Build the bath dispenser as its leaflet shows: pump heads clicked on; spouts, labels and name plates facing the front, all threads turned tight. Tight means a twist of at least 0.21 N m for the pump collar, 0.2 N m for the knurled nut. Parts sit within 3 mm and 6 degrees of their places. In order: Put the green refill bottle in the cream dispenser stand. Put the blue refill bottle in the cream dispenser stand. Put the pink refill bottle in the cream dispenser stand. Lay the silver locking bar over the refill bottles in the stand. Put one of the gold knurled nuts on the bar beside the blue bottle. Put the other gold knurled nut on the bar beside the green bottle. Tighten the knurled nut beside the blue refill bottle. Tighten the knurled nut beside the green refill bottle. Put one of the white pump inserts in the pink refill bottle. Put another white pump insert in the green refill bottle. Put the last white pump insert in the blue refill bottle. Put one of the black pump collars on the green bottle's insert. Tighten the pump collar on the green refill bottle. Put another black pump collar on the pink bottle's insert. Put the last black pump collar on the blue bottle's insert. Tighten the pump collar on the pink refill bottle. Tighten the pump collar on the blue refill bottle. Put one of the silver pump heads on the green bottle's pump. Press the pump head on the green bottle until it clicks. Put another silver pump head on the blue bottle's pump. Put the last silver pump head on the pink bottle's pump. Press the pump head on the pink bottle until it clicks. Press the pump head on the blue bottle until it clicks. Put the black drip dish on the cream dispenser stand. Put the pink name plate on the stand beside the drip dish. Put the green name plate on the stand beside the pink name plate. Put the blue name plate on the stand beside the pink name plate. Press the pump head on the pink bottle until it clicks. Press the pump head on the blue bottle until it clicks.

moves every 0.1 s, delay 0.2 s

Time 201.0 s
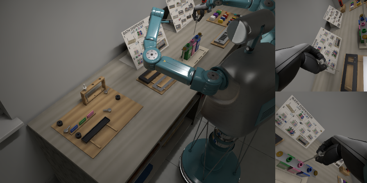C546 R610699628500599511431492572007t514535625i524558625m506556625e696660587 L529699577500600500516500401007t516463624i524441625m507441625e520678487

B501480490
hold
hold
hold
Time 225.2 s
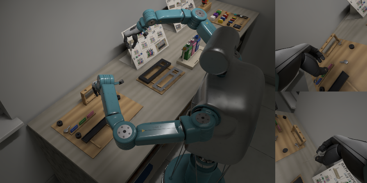C546 R494699547500600500405500531007t515535624i524558625m507556625e588661558 L452728472499600500561500421027t515474624i524432625m507432625e489692384

B495456469
B497468477
B498482487
hold
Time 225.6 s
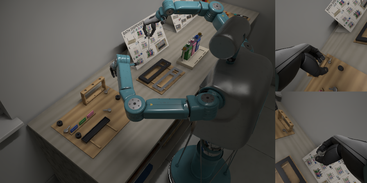C546 R522699579499600500409500541007t515535624i524558625m507556625e615661578 L472727508499600500552500415027t515474624i524432625m507432625e498692417

hold
hold
hold
hold
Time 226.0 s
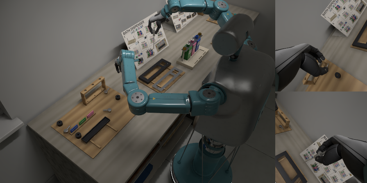C546 R527699584500600500410500543007t515535624i524558625m507556625e621661582 L476728514499600500550500414027t515474624i524432625m507432625e501691423

hold
hold
hold
hold
